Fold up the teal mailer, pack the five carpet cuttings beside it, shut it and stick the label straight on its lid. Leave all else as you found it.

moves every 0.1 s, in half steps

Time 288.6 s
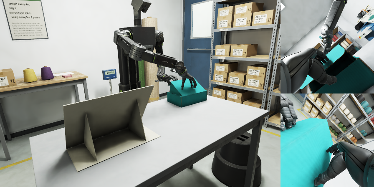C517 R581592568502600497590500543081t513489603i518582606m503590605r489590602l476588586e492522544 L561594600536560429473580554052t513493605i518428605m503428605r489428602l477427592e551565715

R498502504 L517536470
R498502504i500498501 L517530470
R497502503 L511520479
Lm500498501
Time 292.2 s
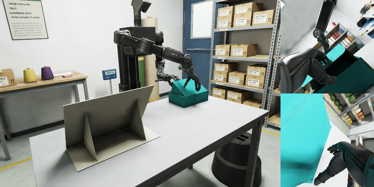C517 R584590554469590469593535510081t513490603i518589604m503590605r489590602l476588586e507514551 L563592598540561432469579553052t513493605i518428605m503429605r489428602l477426592e546566713

R503534477485510511500 L497498503
R501544487491506507500
R498546495
R498532499e513514516 Lm501500500
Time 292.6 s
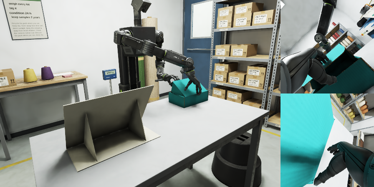C517 R584597552464587466592540505081t513490603i518589604m503590605r489590602l476588586e511518556 L563592598540561432469579553052t513493605i518428605m503429605r489428602l477426592e546566714

hold
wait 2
R497500501
hold
R497502503 L498500499
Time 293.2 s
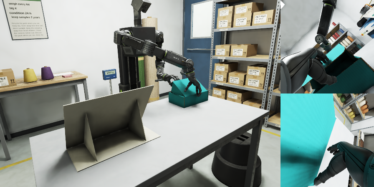C517 R584598551464587465592540505081t513490603i518589604m503590605r489590602l476588586e512518557 L563592598540561432469579553052t513493605i518428605m504428605r489428602l477426592e546566714

R492508509501500498500
R490512513 L500506496m499500500
R491512511499502497500 L505516489
R493508506499502497500 L507524483
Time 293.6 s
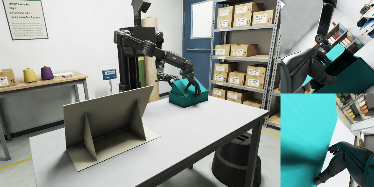C517 R583600553465587465592539504081t513490603i518589604m503590605r489590602l476588586e511519557 L563593598540561432469579553052t513493605i518428605m503428605r489428602l477426592e546567713

L511528479
R497502503501500498500 L514528478
R497500501501500498500 L515524476m500499500
R497500501 L514520478
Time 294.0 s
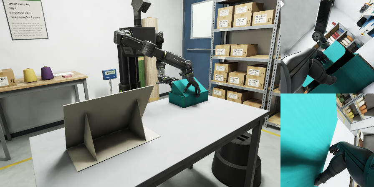C517 R583600553466587466592538504081t512489603i517589604m503590605r489590602l476588586e511519556 L565597594540561432469579553051t513493605i518428605m503429605r489428602l477425592e548568709

R497500501501502498500 L509512484
hold
Li500499500
Rt502500500
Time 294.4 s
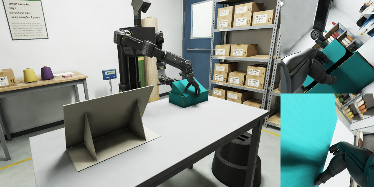C517 R583600553466588466593537503081t512489603i517589604m503590605r489590602l476588586e511519556 L566599593540561431469579553052t513493605i518429605m503428605r489428602l477425592e548569707

hold
hold
R497504501 L499508497i500498500
R497506501 L499516497
R497508501 L498522499
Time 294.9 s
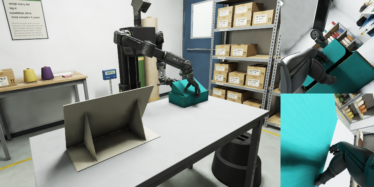C517 R583601553466588466593537503081t512489603i517589604m503590605r489590602l476588586e511519556 L566600593540561432469579553052t513493605i518428605m503428605r489428602l477425592e549569706

R497510501t503501500 L498524499
R497512501 L497526503
R497514501i502500500 L496524505
Rt502503501 L496518505
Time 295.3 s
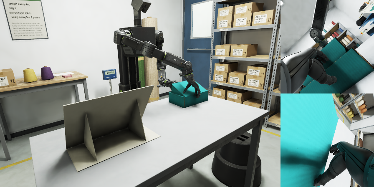C517 R583602553466588466593537503081t513488602i517590604m503590605r489590602l476588586e511520557 L566603593540561432469579553052t513493605i517428605m503428605r489428602l477425592e549569705

Rt502504501 Li500498501
Rt502505501
Rt502506501i503499500
R497506501t502506501
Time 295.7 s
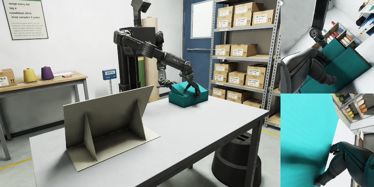C517 R583602553465588466593538503081t512490603i517589604m503590605r489590602l476588586e511521557 L566605593540561432469579553051t513493605i517429606m503428605r489428602l477425592e550569705

Rt502506501 Li500497500
Li501496499
Rt503504501i502499501
Rt504503501i502498501
hold
Ri502496501 Li500496500
Rt505504501i502497501
Ri502496501
Ri502496501 Li500496500
Ri501495501
Rt505504501i501494502
Rt506504501i501493502 Li501495500
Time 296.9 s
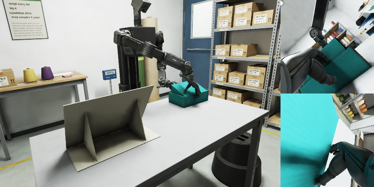C517 R583602553466588466593538503081t512490602i518585605m503590605r489590602l476588586e511521557 L566605593540561432469579553052t513493605i518428605m503428605r489428602l477425592e550569705

R497508503i501492502 L493496510502502501500
R496510505i501494501 L487492525502506501500
R494512504i501495501 L491478537506508502500i500496500
R494514504i501495501 L503460545508508506500i500497500
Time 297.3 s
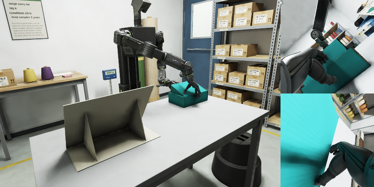C517 R583603553465587466592538503081t512489602i518580606m503590605r489590602l476588586e511521557 L565603597537563432470578555054t513493605i518424605m503428605r489428602l477425592e550568709

R495514502t507505501i501496501 L523442542514506508500i500502500
R496514500 L543430536519502510500i500504500
Ri501498501 L560438517523502512500e539474530
L573456496525502513500e576476500
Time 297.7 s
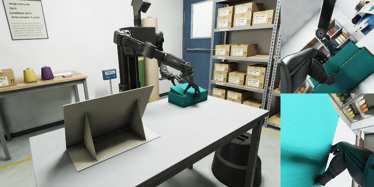C517 R583604553465587466592538503081t513489602i518579607m503590605r489590602l476588586e511522558 L572594602532572439466569564052t513493605i518428605m503428605r489428602l477425592e553563717

Ri501501500 L577482478525502513500e594480477
Rt506504501i501502499 L573506472523502512500e592484463
Ri501503499 L553530477518500510500e561494465
L530546485512500507500
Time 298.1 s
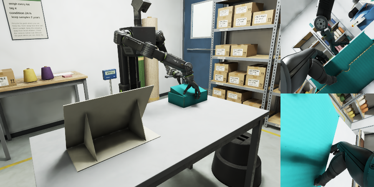C517 R583604553465587466592539503081t513488602i518581606m503590605r489590602l476588586e512522558 L583596599527580447463559571052t513493605i518428605m503428605r489428602l477425592e566561713

R496502498i501501500 L512552492
R497496497 L503548497504500502500
R500490496 L500542500
R500486496i499500500 L498538499i499500500
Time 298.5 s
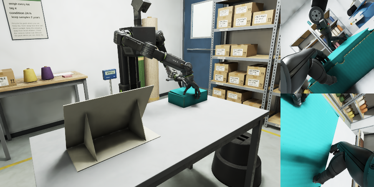C517 R583604553466588466593538503081t518492603i519581606m503590605r489590602l476588586e511522558 L584603598526582449462557573053t513493605i518428605m503427605r489428602l477425592e565562711

R500486496t499501501i499503499 L497530501
Rt496498501i499506499 L497518501
Rt495497500i500507498 Li500501500
Lm501501501
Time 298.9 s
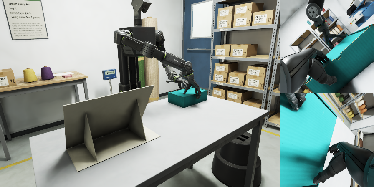C517 R583602552466588466593537503081t514490604i518588605m503590605r489590602l476588586e511521557 L584606598526582449462558573053t513493605i517428605m503427605r489428602l477425592e562564710

hold
Lm501502501
hold
Rt499500500 Lm500503500
R497498501
R496478500 L498500499
R491452496 L498498499m500503500
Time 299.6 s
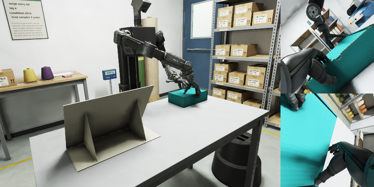C517 R583602552466588466593537503081t513490603i518589604m503590605r489590602l476588586e511520557 L584606598526582449462558572053t513493605i517428605m503427605r489428602l477425592e562564710

R484434491502500496500 L498494499
R473430486501502492500 L498492499m500503500
R457442478504504484500e436458440 L497490501
R437456469508508475500e412466430 L497490501m500501500
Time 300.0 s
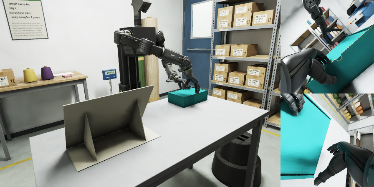C517 R580592551469589467594534503081t513490603i518589604m503590605r489590602l476588586e505514550 L584605598526582449462557573051t513493605i517428605m504430605r489428602l477425592e563563710

R421468460511512468500 L497492501m500499500
R410478455514514462500 L496492500m500498500
R405482453513514460500
R403484452514514458500 L498494499
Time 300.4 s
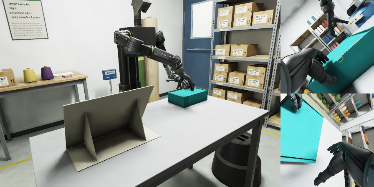C517 R568588544485595474599515498081t513490603i518589604m503590605r489590602l476588586e485512538 L584604598526582449462557573052t513493605i517428605m504428605r489428602l477425592e564563711

R400484453514514458500 L500494500
R400486453514514458500 L499492502
R400486453514514458500 L499492502
R403488452514514456500 L497492501
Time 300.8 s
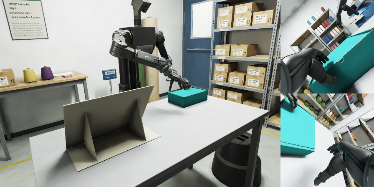C517 R554585537506598481599492491081t513490603i518589604m503590605r489590602l476588586e460515535 L584603598526582449462557573052t513493605i517428605m504428605r489428602l477425592e564563711

R403488452514514456500
R403490452514514456500 L499494502
R403490452514514458500 L499494502
R403490452514514458500 L501494503
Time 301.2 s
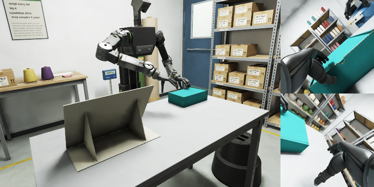C517 R540583530528595487593470481081t513490603i518589604m503590605r489590602l476588586e437518539 L583602598526582449462557573052t513493605i517428605m504428605r489428602l477425592e565562711

R424492465509510469500 L499494502
R450496479
R476500490501502492500
hold
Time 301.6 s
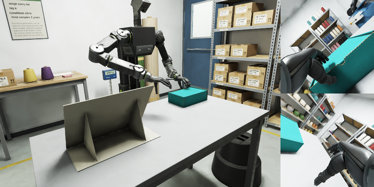C517 R531582525540591489588458476081t513490603i518589604m503590605r489590602l476588586e426521545 L583601598526582449462557573052t513493605i517428605m504428605r489428602l477425592e565562711

R497500501
L501500503
hold
hold
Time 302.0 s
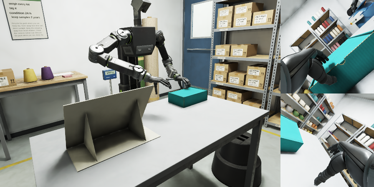C517 R531582525541591489587458476081t513490603i518589604m503590605r489590602l476588586e425521545 L584602598526582449462557573052t513493605i517428605m504428605r489428602l477425592e565562711

hold
hold
L501498503
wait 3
R475496498497514497500 L498462510t500496500i500505500m500505500r500504500l500503500
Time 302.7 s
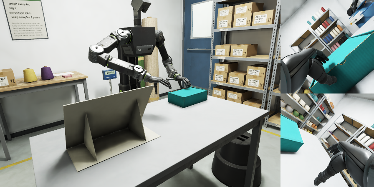C517 R530582525541591489587458476081t513490603i518589604m503590605r489590602l476588586e425521545 L584601598526582449462557573052t513493605i517429605m504428605r489428602l477425592e565562711

R451494492497528492500 L500428522502504501500t500491500i500510500m500510500r500510500l500509500
R436492488496536490500e440516544 L514412539508514501500t500489500i500512500m500512500r500512500l500510500
R434490487494536489500 L533418555516526504500t500489500i500512500m500512500r500512500
R440492488493534491500 L550430567521534507500t500490500i500511500m500511500r500511500l500507499
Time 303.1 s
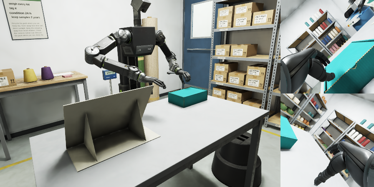C517 R521581523542588479580453462081t513490603i518589604m503590605r489590602l476588586e418523551 L586589604521585451468553578026t513481605i517442605m504442606r489441602l477436592e576553716

R444492489493532491500 L561436572525540508500t500491500i500505500m500506500r500505500l500510499
R444494489495532491500 L566438574527542509500t500496500i500504500m500504500r500505500l500506500
R447492491495530491500 L564440573527540509500t500500499i500501500r500502500l500505500
R459494494497522492500 L550452556t500496498i500504499m500503499
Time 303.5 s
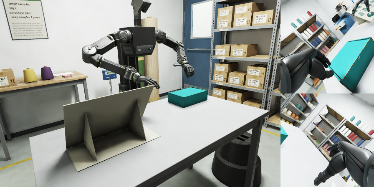C517 R513580521542586470570448450081t513490603i518589604m503590605r489590602l476588586e411522555 L596580615508592461485540590016t513476604i517447605m504447606r489447602l477445592e595526722

L531470535509514504500t500498500i500501500m500501500
Lt500496499i500502499m500501499
Lt500493498i500503499m500502499
Lt500500501i500499500m500499500
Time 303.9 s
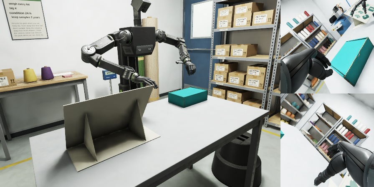C517 R511580521542585468567447448081t513490603i518589604m503590605r489590602l476588586e410522556 L598578618505593463488538592007t513470603i517451604m504449604r489447602l477446592e598516724

Lt500502501
B500501499
B500505491
B500514475
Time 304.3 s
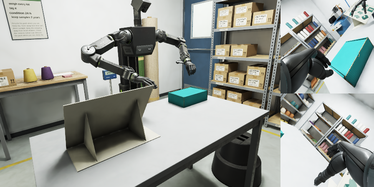C517 R509580521542585467566447447081t513490603i518589604m503590605r489590602l476588586e410522558 L598577616504593463490538592013t513473604i517448605m504448605r489447602l477446592e599516723

B501523458
B502530445
B502535438
B502536436
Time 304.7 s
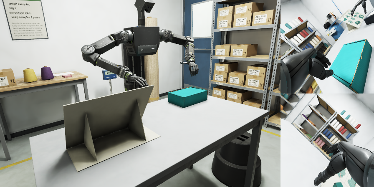C517 R497580528536585461556447437081t513490603i518589604m503590605r489590602l476588586e405522578 L601578607498593462505538592013t513473604i517448605m504448605r489447602l477446592e618516713

B502534439
B502529447
B501521461
B500512479
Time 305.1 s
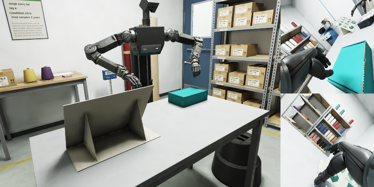C517 R488580534529585456547447429081t513490603i518589604m503590605r489590602l476588586e403522600 L602578598492593463518538591013t513473604i517448605m504448605r489447602l477446592e635516699

hold
hold
hold
hold
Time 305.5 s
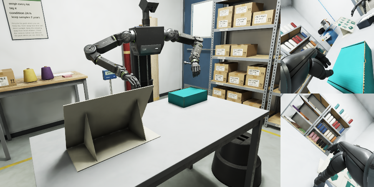C517 R487580534530585456546447429081t513490603i518589604m503590605r489590602l476588586e403522601 L601577598493593463519538591013t513473604i517448605m504448605r489447602l477446592e636516698

hold
hold
hold
hold
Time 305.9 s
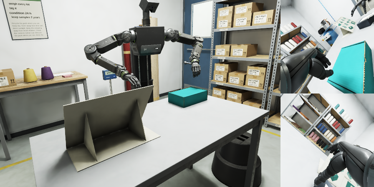C517 R487580535529585456547447429081t513490603i518589604m503590605r489590602l476588586e403522601 L602578598492593463518538591013t513473604i517448605m504448605r489447602l477446592e636516698

hold
Rm500499500
Ri498500500m500487500r500493501l500499500
Ri497500500m501460488r500473498l502483506
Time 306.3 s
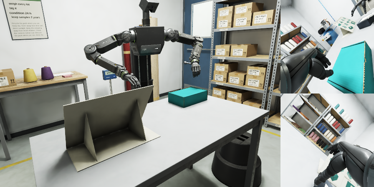C517 R487580535529585456547447429081t513490603i517589604m503582605r490586602l476586587e403522601 L601578598493593463518538591013t513473604i517448605m504448605r489447602l477446592e636516698

Ri496500500m501453471r501450479l505457499
Ri497500500m502464460r502453458l506448476
Rm501484469r502473460l504464460
Rr501493477l502487468
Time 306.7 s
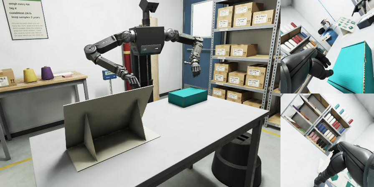C517 R487580535530585456547447429061t512490603i513590604m505537565r491534562l482532560e403522601 L601578598493593463518538591013t513473604i517448605m504448605r489447602l477446592e636516698

Rm500499495l500500484
Rr500500498l500500497
R482502512498504499500t500505501i499494501r500500496l500501497
R450506526498512499500t500510501i499489502
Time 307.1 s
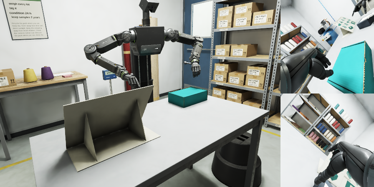C517 R486580535529585455546447429056t513492604i513586605m505537563r491534557l482533551e403521601 L601578598492593463518538591013t513473604i517448605m504448605r489447602l477446592e636516698

R421510542496518498500t500512501i500489501
R404512552494520498500t500512500i500487500
R400512557493522497500t500511500i500489500
R398512556493522497500t500512500i500488500
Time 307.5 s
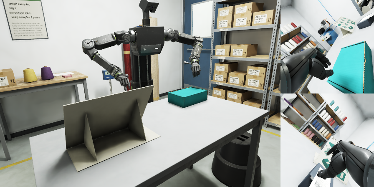C517 R471582543525583450537444426034t513507605i513570605m505537563r491534556l482533550e399511603 L601578598493593463519538591013t513473604i517448605m504448605r489447602l477446592e636516698

R397512558494522498500t500504500i500497500
R397512558494522498500t500507499i500493499m500500498r500500498l500500499
R412510549494520498500t500502500i500497500m501500500r500500499l500499500
R443506532t500503500i500497500
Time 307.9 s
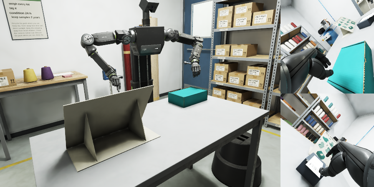C517 R456584551520581445528442424024t513514604i513564605m505537562r492534555l482533550e399501601 L601578598492593463518538591013t513473604i517448605m504448605r489447602l477446592e636516698

Rt500502500i500497500m500500501
R489500506t501509499i501491499m500500498r500501499l501501499
Rt500501500i500498500m499500500r500500501l501500500
Ri500503500
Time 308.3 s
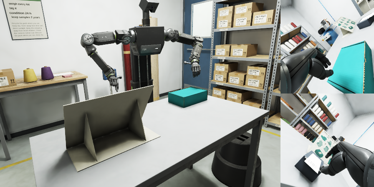C517 R454584552519581444526441424017t513518604i513559605m505537562r492534555l482533550e399500601 L601578598493593463518538591013t513473604i517448605m504448605r489447602l477446592e636516698

Rm500500501l500500501
R500512500493500497500
R502536496479500493500
R503560493466500488500
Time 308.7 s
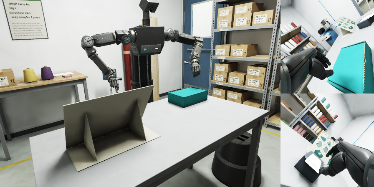C517 R454587551521577440525436427022t513516604i513564605m505537562r492534556l482533550e398504603 L602578598492593463518538591013t513473604i517448605m504448605r489447602l477446592e636516698

R504576491457502484500
R505578487455502483500
R510572481456500486500
R516560472462500488500
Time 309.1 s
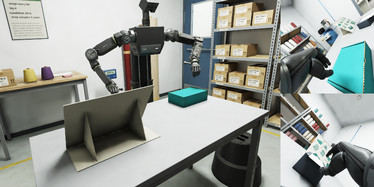C517 R455598548526558423518419445022t513515604i513564605m505537562r492534556l482533550e401528614 L601577598493593463519538591013t513473604i517448605m504448605r489447602l477446592e636516698

R519544460470500489500
R520530454477500492500
R518518453
R514508462
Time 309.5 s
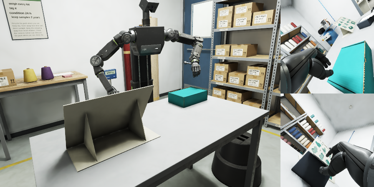C517 R458603540528547416515412456022t513515604i513564605m505537562r492534556l482533550e409542616 L601578598493593463518538591013t513473604i517448605m504448605r489447602l477446592e636516698

R509502478
R504500491
hold
hold
hold
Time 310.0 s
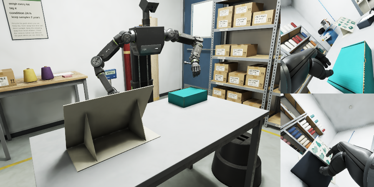C517 R459603538528547416515412456022t513515604i513564605m505537562r492534556l482533550e410544615 L601578598493593463518538591013t513473604i517448605m504448605r489447602l477446592e636516698

Rt500506500i500496500
hold
Ri500496500
Rt500504500i500496500
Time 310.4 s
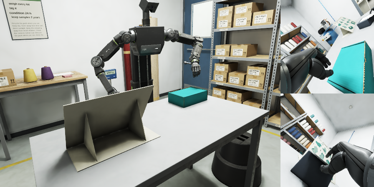C517 R459603538528547416515412456015t513521604i513560605m505537562r492534556l482533550e410544615 L601578598493593463518538591013t513473604i517448605m504448605r489447602l477446592e636516698

Rt500504500
Rt500504500i500497500
Rt500504500i500497500
Rt500504500i500497500
